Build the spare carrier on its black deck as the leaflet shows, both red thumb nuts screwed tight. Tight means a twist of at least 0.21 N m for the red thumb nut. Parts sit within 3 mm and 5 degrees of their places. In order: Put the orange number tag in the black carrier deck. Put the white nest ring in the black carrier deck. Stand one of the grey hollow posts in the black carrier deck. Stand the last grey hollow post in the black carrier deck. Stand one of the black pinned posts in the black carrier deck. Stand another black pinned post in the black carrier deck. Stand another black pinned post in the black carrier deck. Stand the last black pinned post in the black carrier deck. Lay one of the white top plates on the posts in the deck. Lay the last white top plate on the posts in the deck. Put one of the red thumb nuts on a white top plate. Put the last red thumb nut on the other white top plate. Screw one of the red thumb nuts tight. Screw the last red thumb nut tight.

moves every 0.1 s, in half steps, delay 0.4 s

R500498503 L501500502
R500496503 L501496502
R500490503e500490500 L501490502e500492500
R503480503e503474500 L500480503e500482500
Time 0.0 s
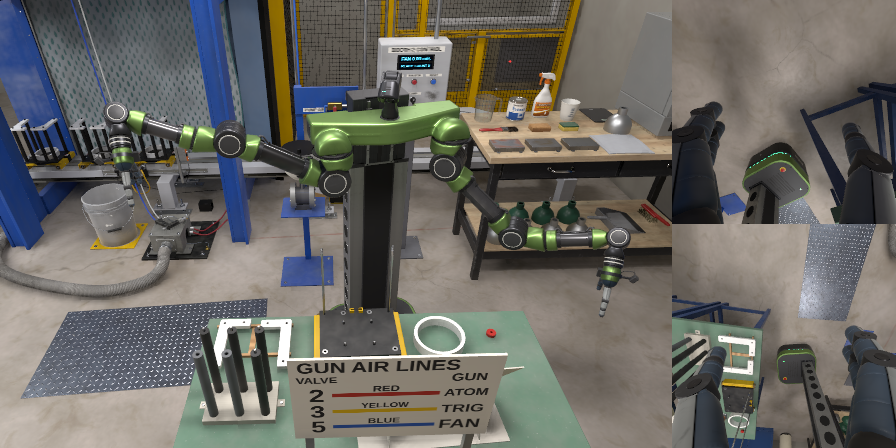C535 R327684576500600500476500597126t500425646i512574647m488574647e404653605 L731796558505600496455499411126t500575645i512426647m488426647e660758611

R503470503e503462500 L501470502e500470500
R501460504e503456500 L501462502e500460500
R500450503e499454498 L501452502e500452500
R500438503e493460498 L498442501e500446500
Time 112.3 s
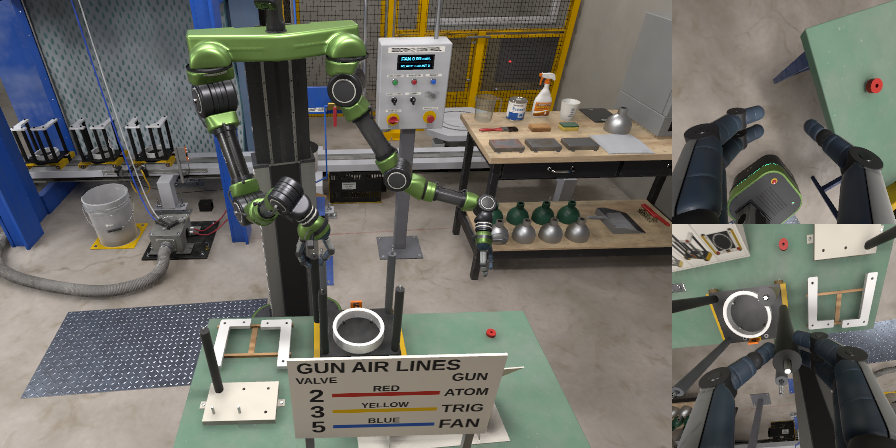C535 R479708517499600500400499494017t500483645i512517647m488518646e422701576 L630779584515594471457480412043t500531645i512470646m488470646e548704634

R611514589502458499500
R604532585502458499500
R591552575500460500500
R567568556500464500500
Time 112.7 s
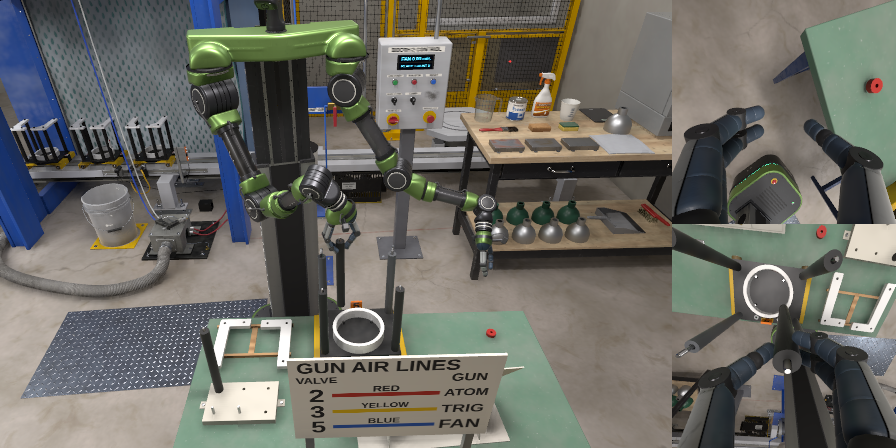C535 R498706531499600500405499470017t500483645i512517647m488518646e432698578 L630779584515594471457480412043t500531645i512470646m488470646e548704634

R543576537500470497500
R520570520500478497500
R506556510500486497500
R498534504
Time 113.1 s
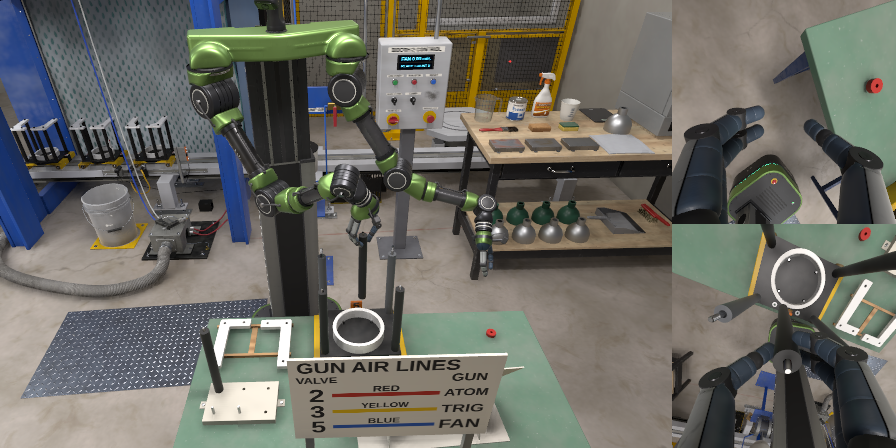C535 R514714543498600500414498449017t500483645i512517647m488518646e439696583 L630779584515594471457480412043t500531645i512470646m488470646e548704634

R497516503500496500500
hold
hold
Rt500512496i500488496
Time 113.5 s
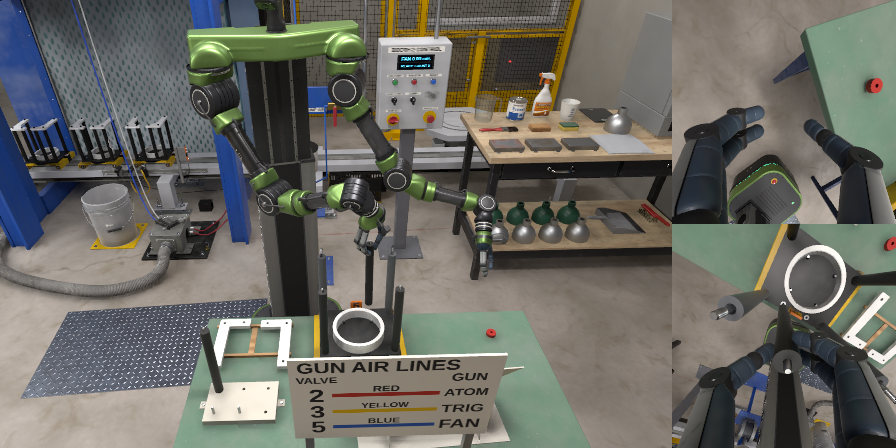C535 R517724546499600500420499441017t500483645i512517647m488518646e438697585 L630779584515594471457480412043t500531645i512470646m488470646e547704634

hold
hold
hold
hold
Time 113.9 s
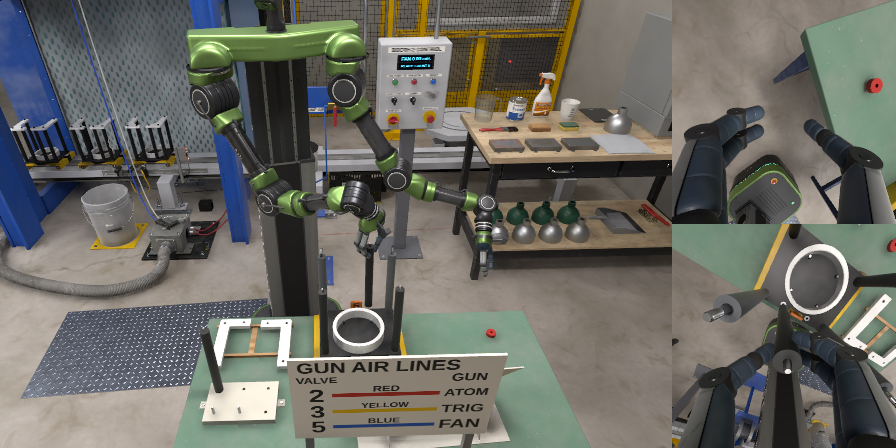C535 R517725546499600500420499440017t500483645i512517647m488518646e438697585 L630779584515594471457480412043t500531645i512470646m488470646e548704634

R497500500
R500504497
R502506496
R503506495
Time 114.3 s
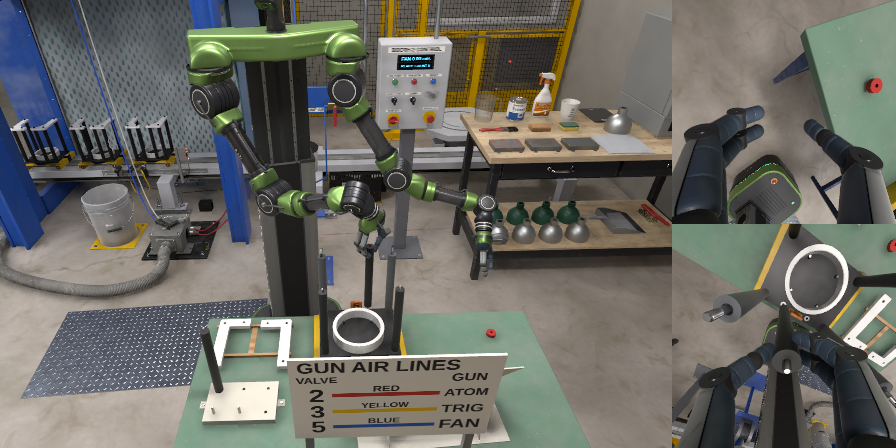C535 R517725546499600500420499440017t500482645i512517647m488518646e438697585 L630779584515594471457480412043t500531645i512470646m488470646e548704634

R503506495
R502508496
R500512497
R497514500
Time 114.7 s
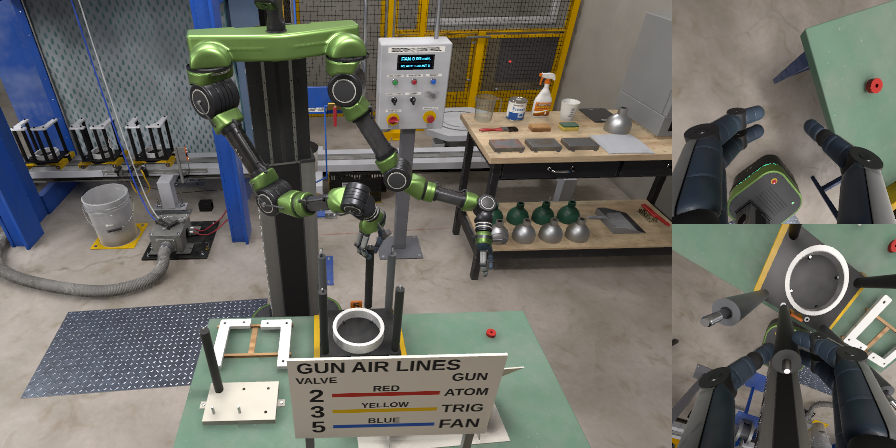C535 R518726545499600500420499440017t500482645i512517647m488518646e439697584 L630779584515594471457480412043t500531645i512470646m488470646e548704634

R497516500
R497518503
R498518504
R498516504
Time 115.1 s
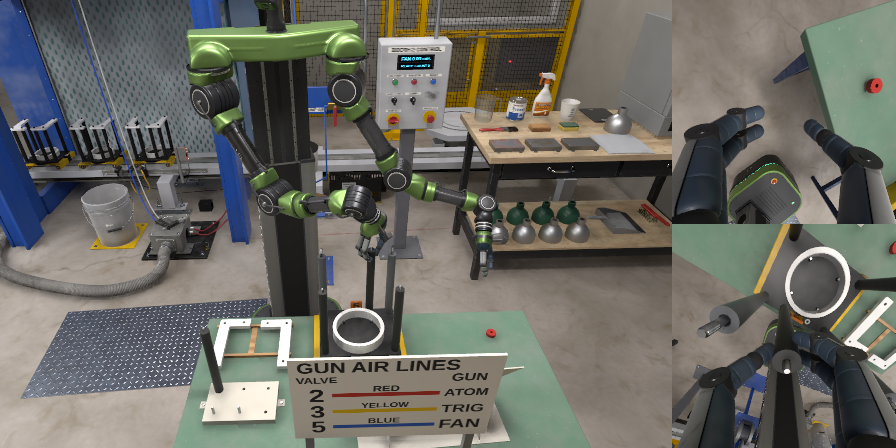C535 R518728544499600500420499440017t500482645i512517647m488518646e439697584 L630779584515594471457480412043t500531645i512470646m488470646e548704634

R500510503
hold
hold
hold
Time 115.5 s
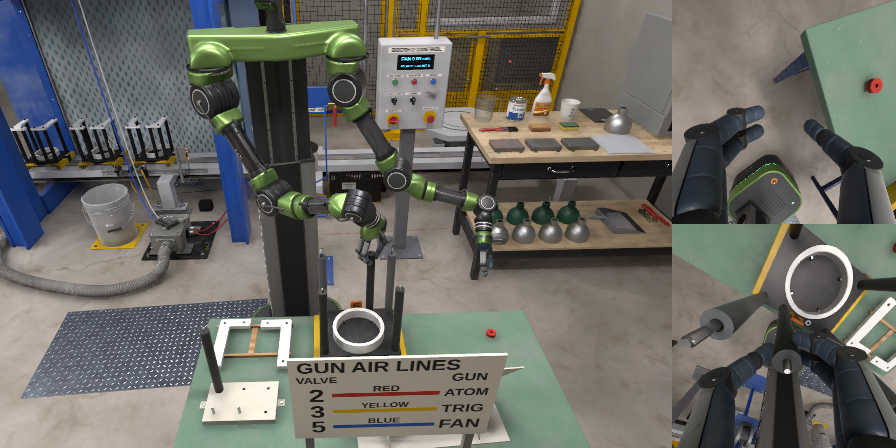C535 R518732544499600500420499440017t500482645i512517647m488518646e438697585 L630779584515594471457480412043t500531645i512470646m488470646e548704634

Rt500506498i500494498m500494498
Rt500500501i500499500m500500501
Rt500498500i500502500m500502500
Rt500497500i500503500m500503500
Rt500497500i500504500m500504500
Rt500492500i500509500m500508500
Ri500507500
Rm500504500
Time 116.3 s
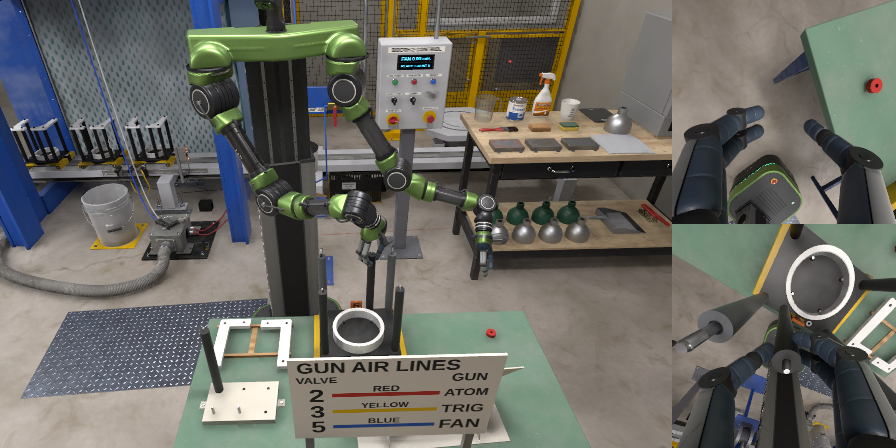C535 R519732544499600500420499440021t500480646i512519647m488519647e438697585 L630779584515594471457480412043t500531645i512470646m488470646e548704634

hold
R497484503
R497460503
R490436498
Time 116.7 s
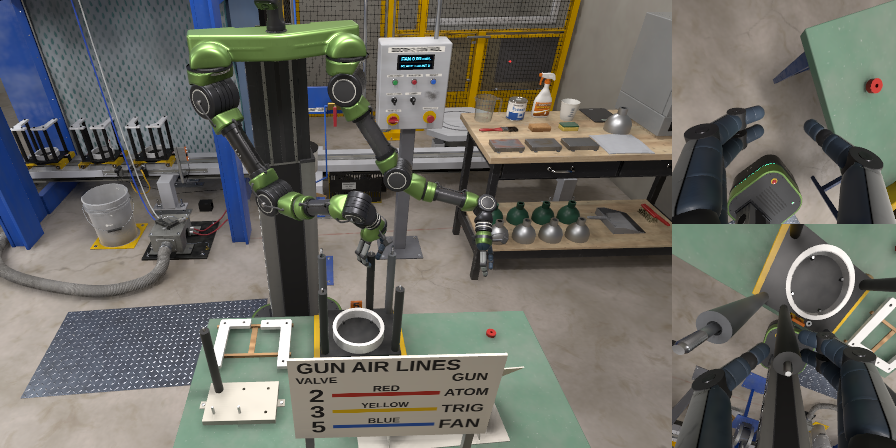C535 R519732544499600500420499440036t500473645i512526647m488526647e438698585 L630779584515594471457480412043t500531645i512470646m488470646e548704634

R477422488497500500500
R451424476495504497500
R425432462488510492500
R403444451482516489500
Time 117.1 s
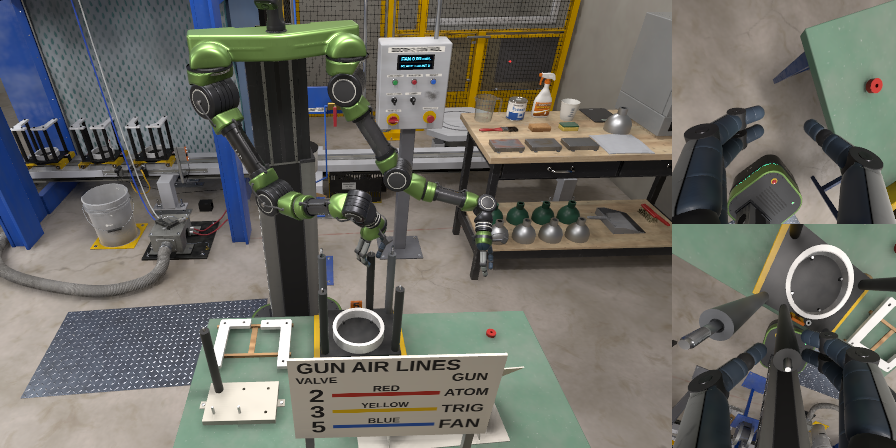C535 R519729544499600500420499440037t500472645i512527647m488527647e439697584 L630779584515594471457480412043t500531645i512470646m488470646e548704634

R389452445476522484500
R383462440473524481500
R379474438472526479500
R376486435475526480500
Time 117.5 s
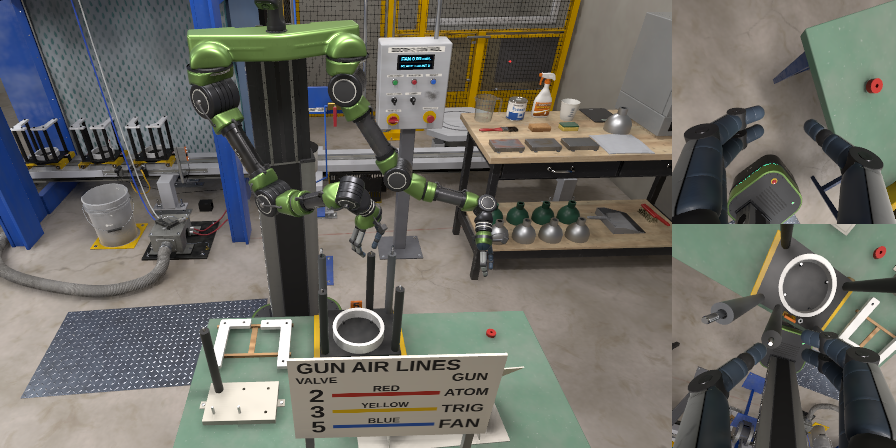C535 R511717540502600496418499442037t500472645i512527647m488527647e434699583 L630779584515594471457480412043t500531645i512470646m488470646e548704634

R377498434480526483500
R378510431487526485500
R380522431494526487500
R380528431498526489500
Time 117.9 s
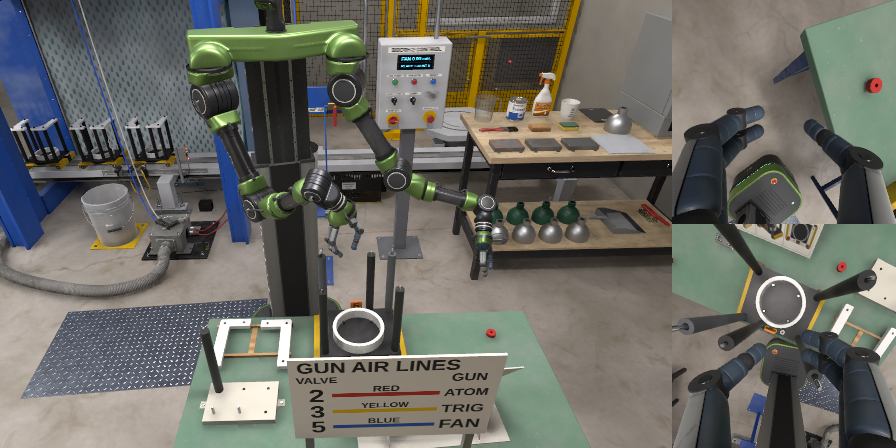C535 R492711529511597480411501454037t500472645i512527647m488527647e421706586 L630779584515594471457480412043t500531645i512470646m488470646e548704634

R382532430501526492500
R380534431503526492500
R380534431505526493500
R382534433506524495500
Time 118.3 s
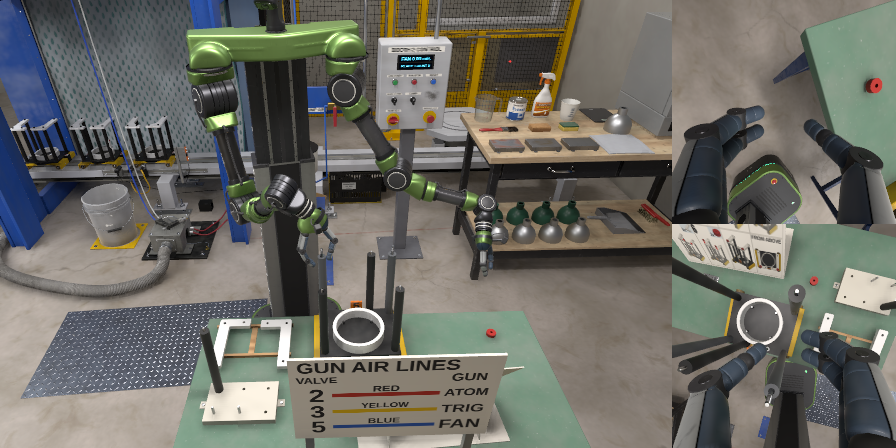C535 R473713517516594472406507467037t500472645i512527647m488527647e409710589 L630779584515594471457480412043t500531645i512470646m488470646e548704634

R382534433507524496500
R380530431511526498500
R379524430517526501500
R381518428524526506500
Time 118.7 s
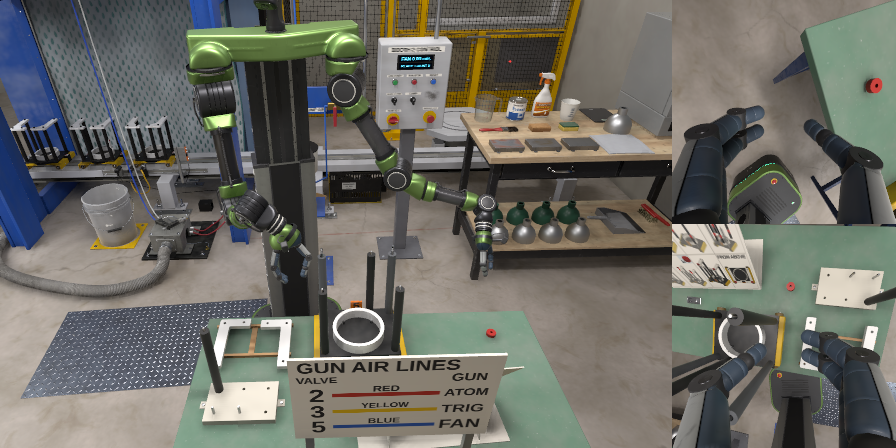C535 R454719505517594471402512482037t500472645i512527647m488527647e402711589 L630779584515594471457480412043t500531645i512470646m488470646e548704634

R379514427528526511500
R384512429529526512500
R386508432530524514500
R393506436527520513500
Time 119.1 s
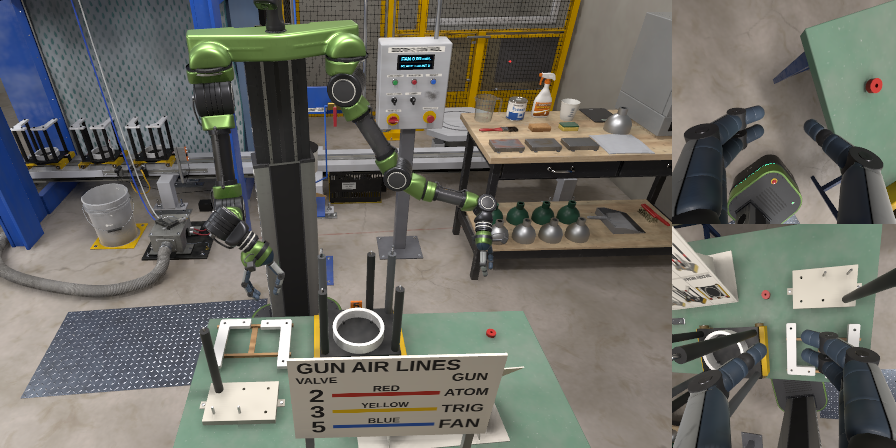C535 R434724494514596476401514497037t500472645i512527647m488527647e397709582 L630779584515594471457480412043t500531645i512470646m488470646e548704634

R397504441520518512500
R410504451513512510500
R425502459
R448500473504502505500
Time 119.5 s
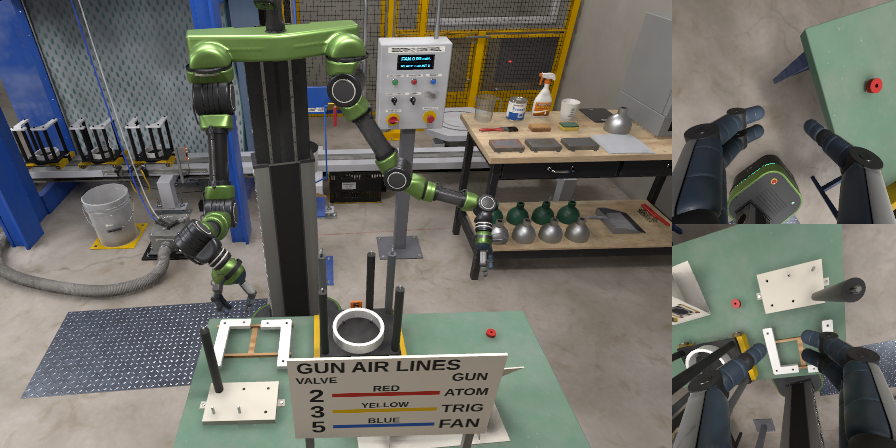C535 R416726482505600492401506512037t500472645i512527647m488527647e393701568 L630779584515594471457480412043t500531645i512470646m488470646e548703634

R470500486
R488498495
hold
hold
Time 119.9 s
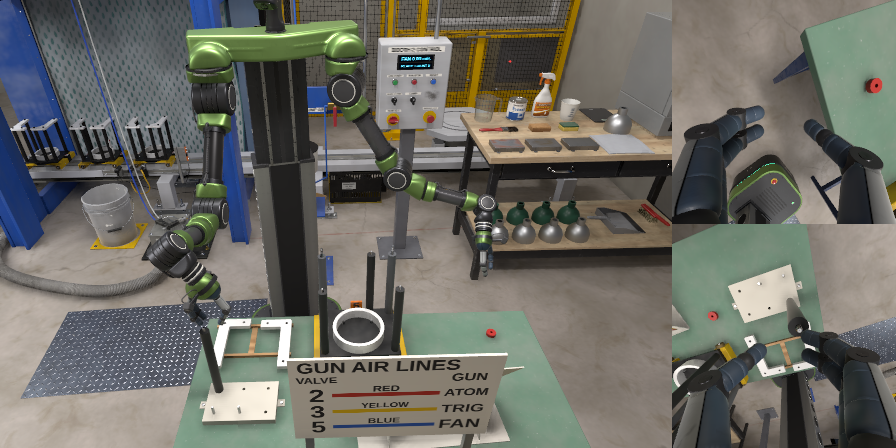C535 R401727474500600500402500519037t500472645i512527647m488527647e388695559 L630779584515594471457480412043t500531645i512470646m488470646e548704634

hold
hold
hold
R497516503499502498500
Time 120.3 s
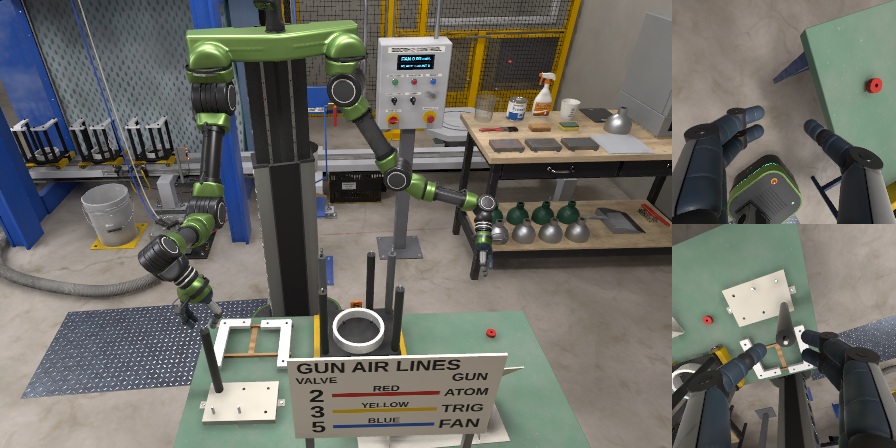C535 R399727472499600501402499519037t500472645i512527647m488527647e388694559 L630779584515594471457480412043t500531645i512470646m488470646e548704634

R497534503
R495552504
R497558503
R497554503
R497542503
R497526503
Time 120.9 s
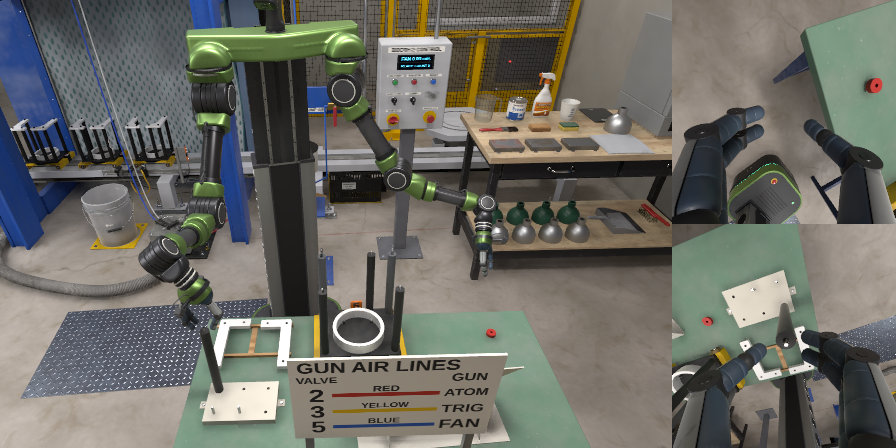C535 R399730472500600500402500520037t500472645i512527647m488527647e388695560 L630779584515594471457480412043t500531645i512470646m488470646e548704634

hold
hold
R500500503
hold
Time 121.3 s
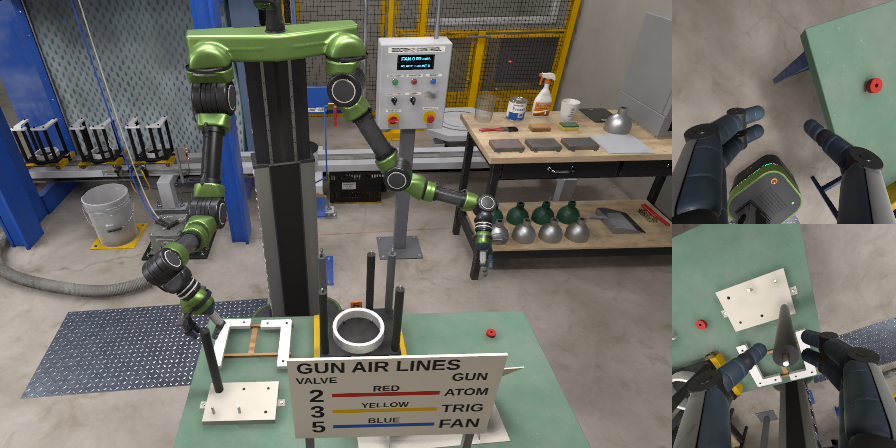C535 R399739472500600500402500520037t500472645i512527647m488527647e388696561 L630779584515594471457480412043t500531645i512470646m488470646e548704634

hold
hold
Rt500504500i500495500m500495500
Rt500512500i500488500m500488500
Rt500512500i500488500m500488500
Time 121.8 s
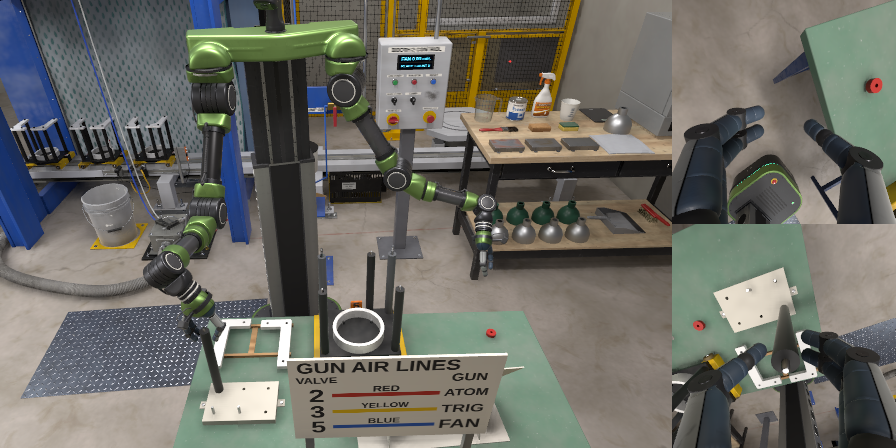C535 R399740472500600500402500520037t500472645i512527647m488527647e388697561 L630779584515594471457480412043t500531645i512470646m488470646e548704634

Rt500504499i500496499m500496499
Rt500511495i500491496m500490496
Rt500520490i500485493m500484493
Rt500522489i500483493m500482492
Rt500523489i500482493m500480492
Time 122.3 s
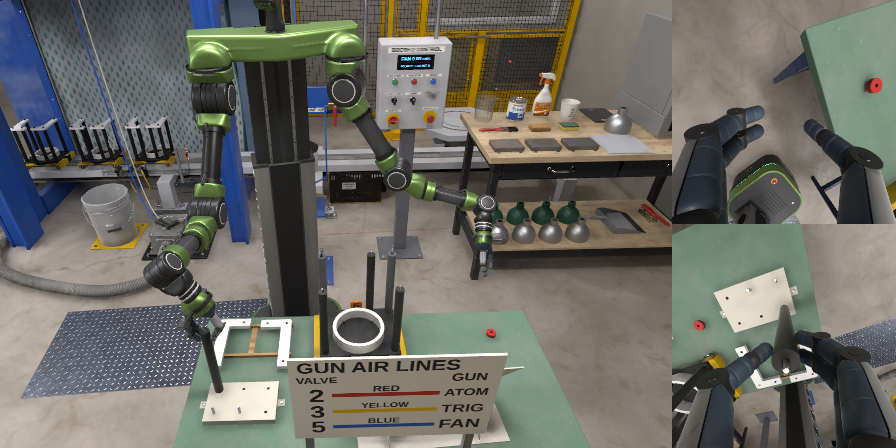C535 R399740472500600500402500520020t500481646i512518647m488518647e388697561 L630779584515594471457480412043t500531645i512470646m488470646e548704634

Rt500524488i500481492m500479491
hold
Rt500525488i500480492m500478491
Rt500525487
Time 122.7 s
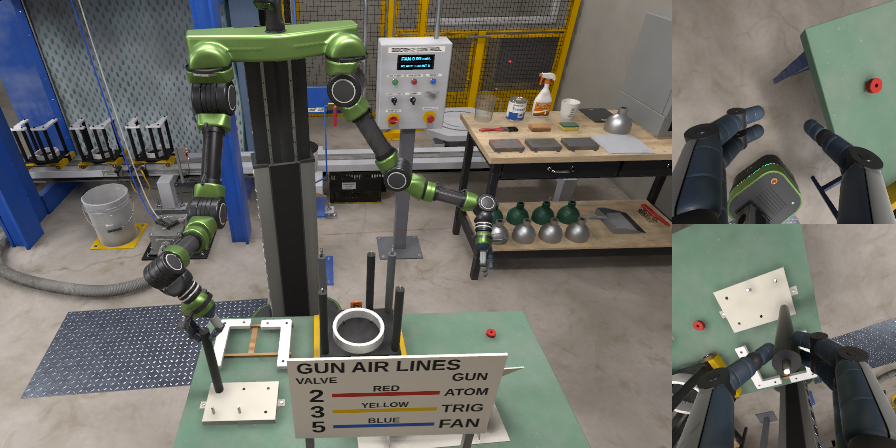C535 R399740472500600500402500520016t500483644i512516645m488517646e388697561 L630779584515594471457480412043t500531645i512470646m488470646e548704634

Rm500478490
hold
hold
R498496501
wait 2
R500478503t500521490i500483493m500481492
R507458505t500518493i500486495m500484494
R531448515499500498500t500516494i500487496m500485495
R562450529t500514494i500489496m500487495
R592452543t500513495i500489496m500487495
R611450550i500490496m500488495
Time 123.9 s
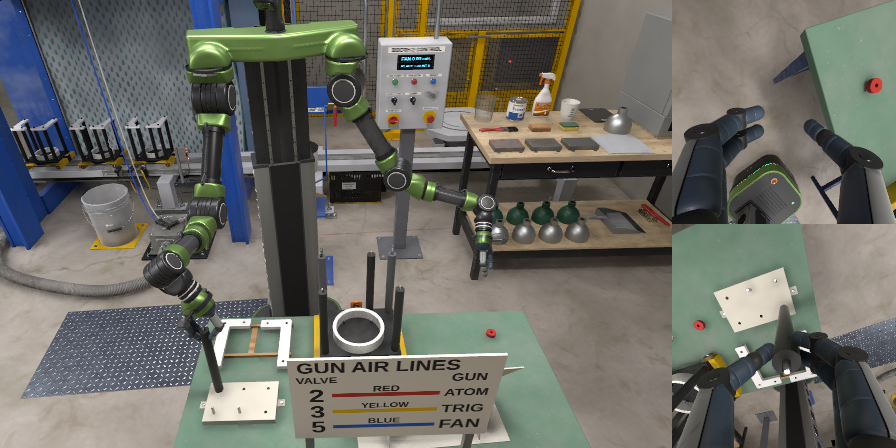C535 R399737472500600500402500520016t500483644i512516646m488517646e388696561 L630779584515594471457480412043t500531645i512470646m488470646e548704634

R621450555500498500500t500512496i500490497m500488496
R626450558502494499500i500491497
R626450558502484499500t500511496m500489496
R625452559502476499500
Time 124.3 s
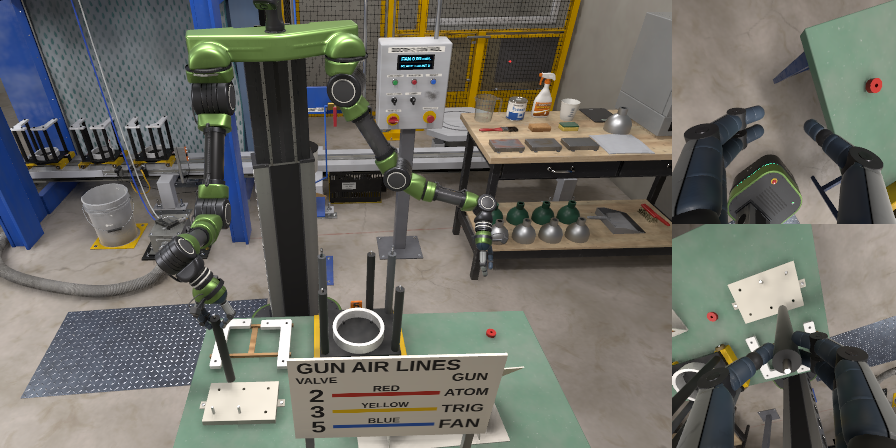C535 R412729478500600499402500520017t500483644i512517646m488517646e393699564 L630779584515594471457480412043t500531645i512470646m488470646e548704634

R626454561500468500500
R626458564500466500500
R622468572500466500500
R617478581502466499500
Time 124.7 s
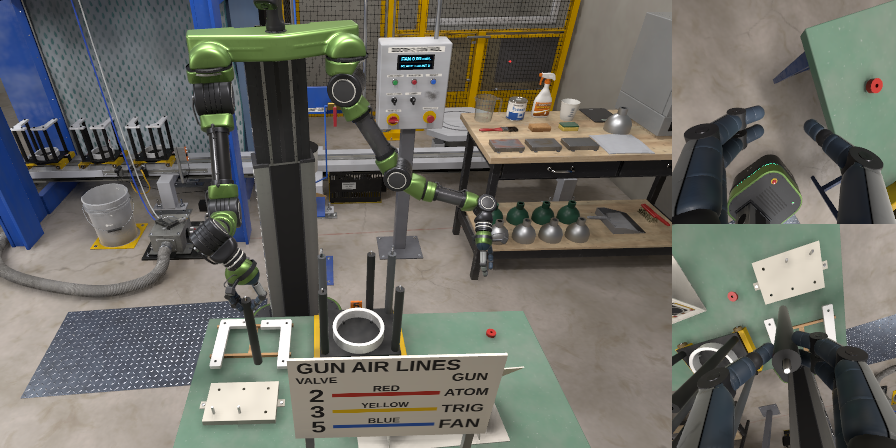C535 R433722487500600500401500513017t500482644i512517646m488517646e402701567 L630779584515594471457480412043t500531645i512470646m488470646e548704634

R609490594503466500500
R603500602502464499500
R598508608500466500500
R595512611500466500500
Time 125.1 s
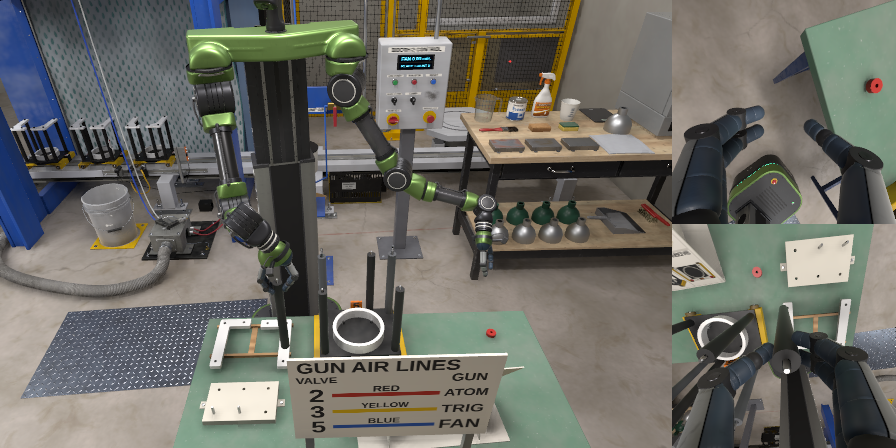C535 R454716498499600499400499494017t500482644i512517646m488517646e410701569 L630779584515594471457480412043t500531645i512470646m488470646e548704634

R590516615500466500500
R588518615502466499500
R581520610502468499500
R574518602502472499500
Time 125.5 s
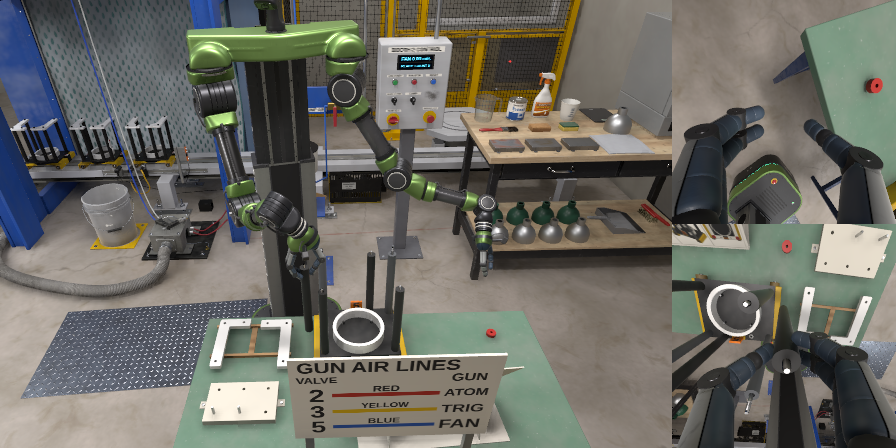C535 R471717515499600499403499474017t500482644i512517646m488517646e417703577 L630779584515594471457480412043t500531645i512470646m488470646e548704634

R565516592500476500500
R556514581500480500500
R542516561500486500500
R528516542
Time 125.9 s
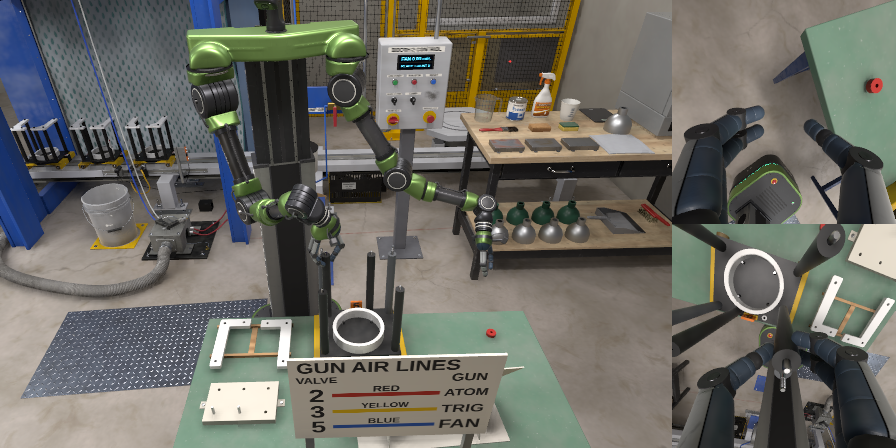C535 R485721533499600499410499457017t500482644i512517646m488517646e421705585 L630779584515594471457480412043t500531645i512470646m488470646e548704634

R514512522
R505506512
hold
hold
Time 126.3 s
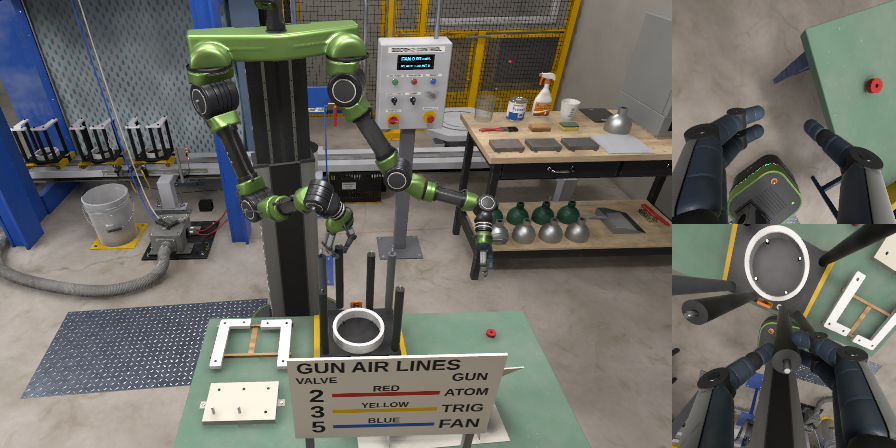C535 R494724544499600499414498449017t500482644i512517646m488517646e424706589 L630779584515594471457480412043t500531645i512470646m488470646e548704634

hold
hold
hold
hold
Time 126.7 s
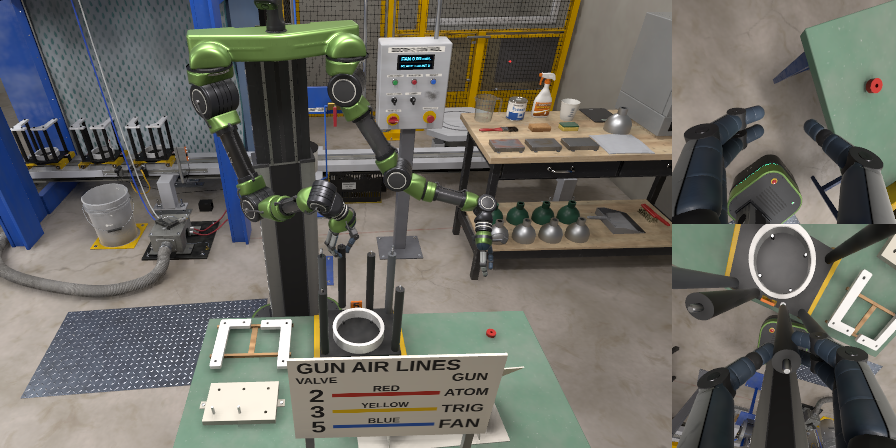C535 R494725545499600499414499449017t500482644i512517646m488517646e424707590 L630779584515594471457480412043t500531645i512470646m488470646e548704634

hold
hold
hold
R496498501
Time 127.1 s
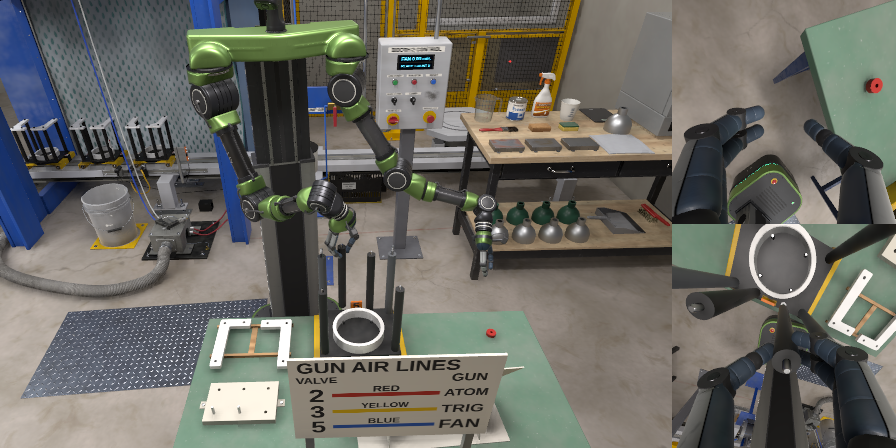C535 R494725545499600499414499449017t500482644i512517646m488517646e424707590 L630779584515594471457480412043t500531645i512470646m488470646e548704634

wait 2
R497502500
R500506497t500510497i500492497
R500508494
R500508494
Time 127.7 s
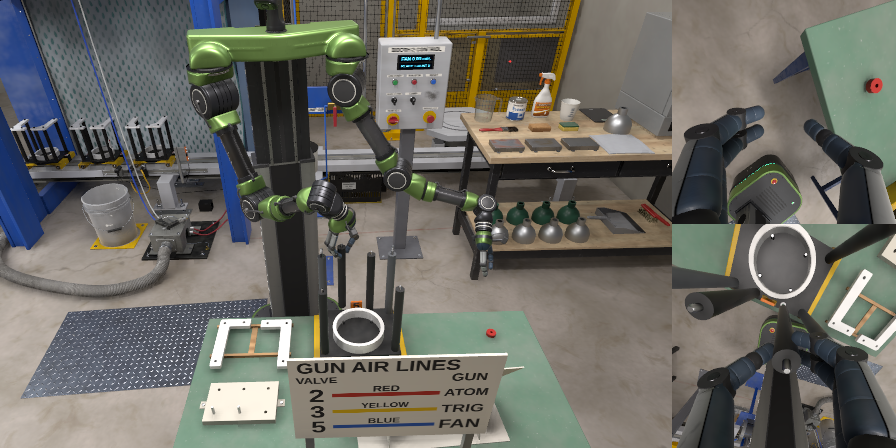C535 R494725545499600499414499449017t500482644i512517646m488517646e423707590 L630779584515594471457480412043t500531645i512470646m488470646e548704634

R500508494
R500510494
R499512496
R499514498
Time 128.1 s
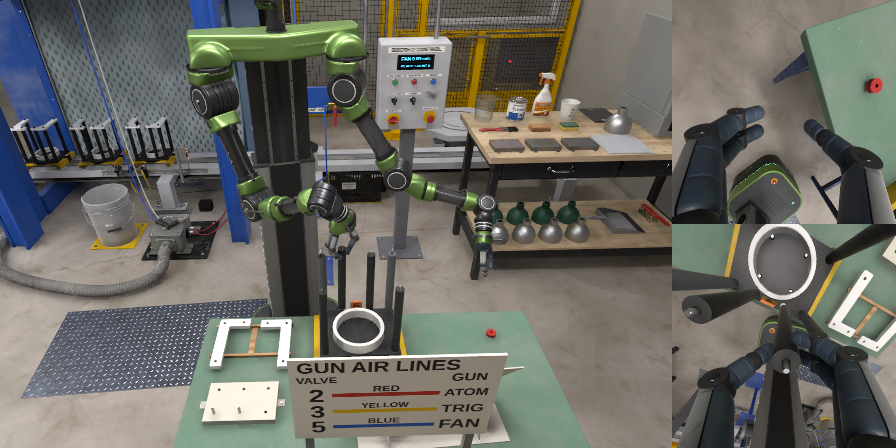C535 R495726544499600500414499449018t500482645i512516646m488517646e424707590 L630779584515594471457480412043t500531645i512470646m488470646e548704634

R496516501
R497518503
R497520503
R498524504
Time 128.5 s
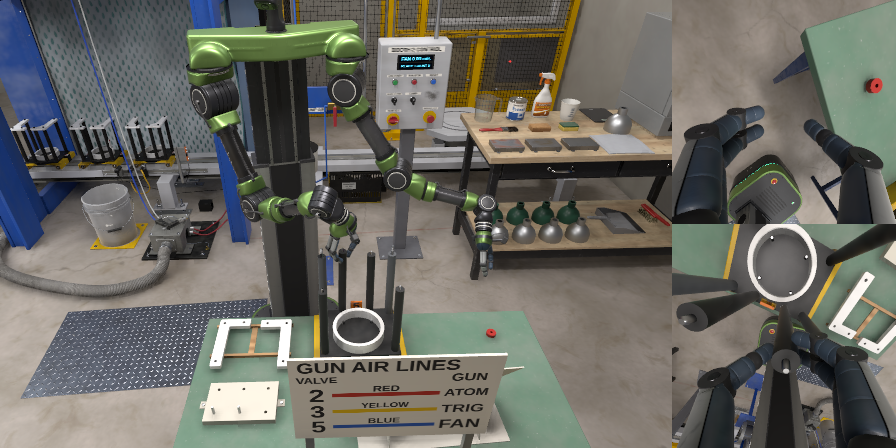C535 R495729543499600500414499448018t500482645i512516646m488517646e423707590 L630779584515594471457480412043t500531645i512470646m488470646e548704634

R497524503
Rt500512496i500492498m500491498
hold
hold
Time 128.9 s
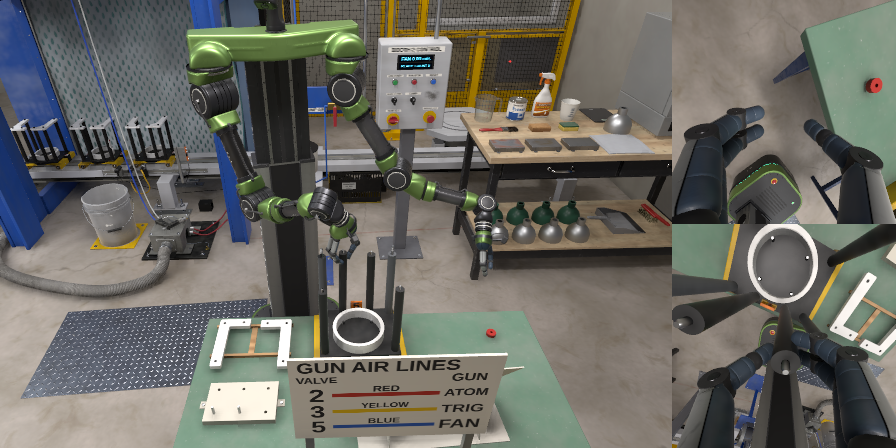C535 R495730543499600499414499449017t500482644i512516645m488517645e423707590 L630779585515594471457480412043t500531645i512470646m488470646e548703633

hold
hold
R494498502
R493480504
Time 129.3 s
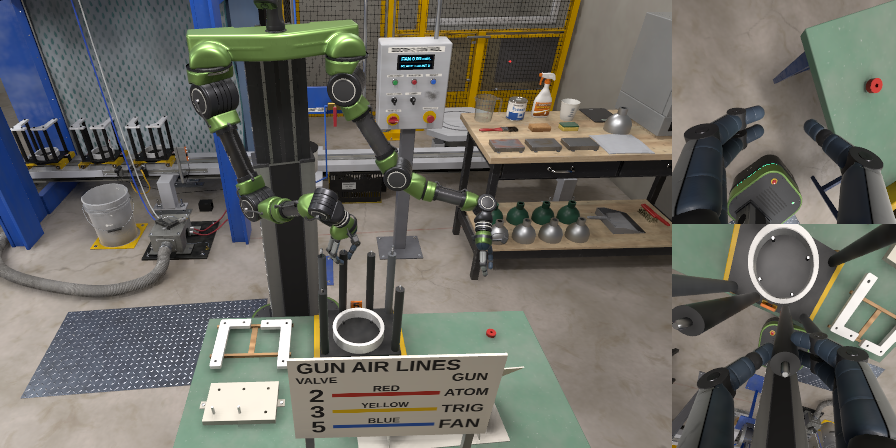C535 R496730543499600499414499449017t500482644i512516645m488517645e423707590 L630779584515594471457480412043t500531645i512470646m488470646e548703633

R492470509501500502500
R490464513
R492472515
R492484512
hold
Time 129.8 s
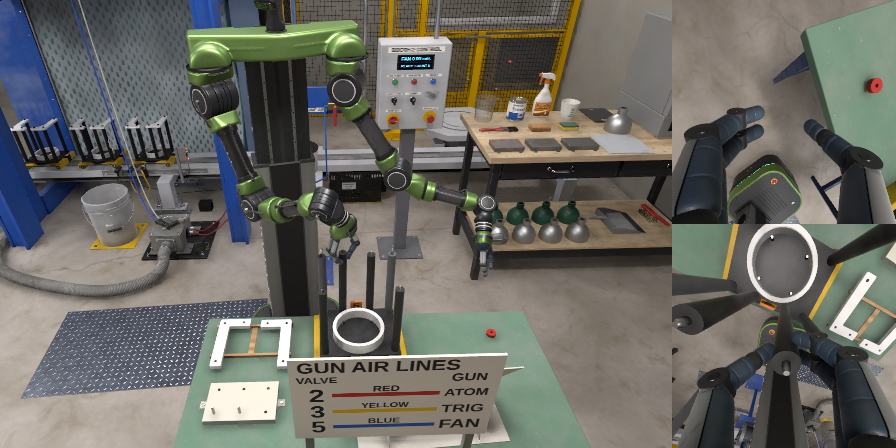C535 R495729543499600499414499449017t500483644i512517646m488518647e423707590 L630779584515595471457480412043t500531645i512470646m488470646e548704633

R497496503
hold
hold
Rt500511496i500490497m500489496
